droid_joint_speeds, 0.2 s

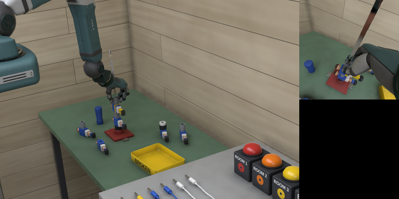R joints -25 70 105 -38 36, 539 261 864, 2 40 -92, 100 -5 0, 18, tips 15 30 125, 21 63 126, 4 63 125. Torso joints 832. Base. Camera -279 -1469 1600, 46 81 -37, 85 -52 -8

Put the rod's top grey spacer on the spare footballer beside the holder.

[0.00, 0.00, 0.00, 0.00, 0.00, 0.85, 0.000, 0.002, -0.009, 0.000, 0.007, -0.009, 0.000, 0.017, -0.005, 0.000, 0.000, 0.000, 0.00]
